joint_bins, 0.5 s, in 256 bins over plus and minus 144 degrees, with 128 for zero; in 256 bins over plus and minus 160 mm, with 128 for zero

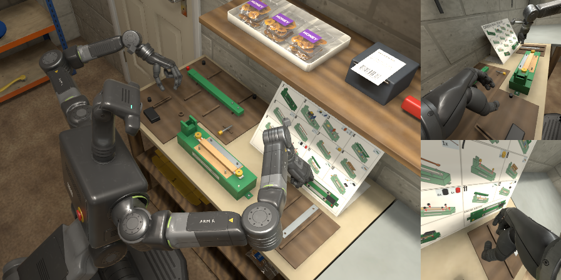R joints 120 38 -104 90 76 -91 98, 600 -236 874, -10 11 -99, 67 -73 -15, 26, tips 17 18 106, 16 76 108, 6 44 74, -10 40 66, -22 39 59. L joints 102 93 -76 112 132 -60 -9, 418 310 948, -12 -51 -85, -85 49 -18, 35, tips 15 -22 124, 23 -72 125, 6 -72 125, -10 -40 66, -22 -39 59. Torso joints 151. Base. Camera -15 -746 2000, 32 55 -77, 86 -51 0

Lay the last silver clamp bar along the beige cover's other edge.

124 126 126 115 127 128 132 69 128 128 128 128 128 128 128 128 128 128 128 128 128 128 128 128 128 128 128 128 128 128 93 128 128 128 128 128 128 128 128 128 128 128 128 128 128 128 129 128 128 128
